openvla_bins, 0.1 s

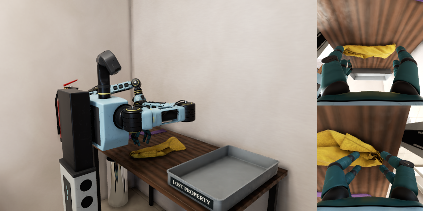R -103 219 1300, 0 98 19, -77 12 -63, 45, tips 19 -31 131, 19 30 131, -19 31 131, -19 -31 131. L -114 53 1559, 22 97 -9, 77 -11 63, 112, tips 19 66 131, 19 -66 131, -19 -66 131, -19 66 131. Base. Camera 562, 0 -98 -18

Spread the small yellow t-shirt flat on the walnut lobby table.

130 127 127 128 128 128 102 128 128 128 128 128 128 128 128 128 128 128 128 129 128 128 129 131 128 255 128 126 128 128 130 128 128 130 128 128 126 128 128 128 128
